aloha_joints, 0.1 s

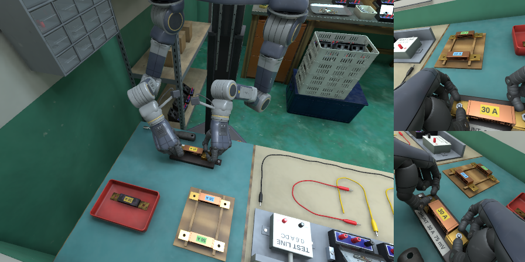R joints 37 27 -51 101 47 -82 2, 461 -61 36, -19 32 -93, 85 52 0, 4, tips 18 33 106, 19 61 108, 7 43 67, -10 40 60, -22 40 54. L joints -24 12 -10 112 -23 -88 66, 464 37 38, 19 -33 -93, -86 -52 0, 5, tips 17 -32 106, 18 -60 108, 7 -43 67, -9 -40 59, -21 -40 54. Torso joints 521. Base. Camera 847 106 633, -62 -17 -77, -25 97 0
[-0.411, 0.204, -0.174, 1.950, -0.395, -1.536, 1.156, 0.05, 0.017, -0.032, 0.106, 0.018, -0.060, 0.108, 0.007, -0.043, 0.067, -0.009, -0.040, 0.059, -0.021, -0.040, 0.054, 0.651, 0.479, -0.890, 1.771, 0.822, -1.427, 0.034, 0.04, 0.018, 0.033, 0.106, 0.019, 0.061, 0.108, 0.007, 0.043, 0.067, -0.010, 0.040, 0.060, -0.022, 0.040, 0.054, 0.521, 0.000, 0.000, 0.000]

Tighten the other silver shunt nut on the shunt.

[-0.412, 0.207, -0.175, 1.946, -0.396, -1.539, 1.157, 0.05, 0.017, -0.032, 0.106, 0.018, -0.060, 0.108, 0.007, -0.044, 0.071, -0.009, -0.041, 0.064, -0.021, -0.040, 0.055, 0.651, 0.480, -0.889, 1.769, 0.825, -1.429, 0.033, 0.05, 0.018, 0.033, 0.106, 0.019, 0.061, 0.108, 0.007, 0.044, 0.071, -0.010, 0.039, 0.062, -0.022, 0.040, 0.057, 0.521, 0.000, 0.000, 0.000]
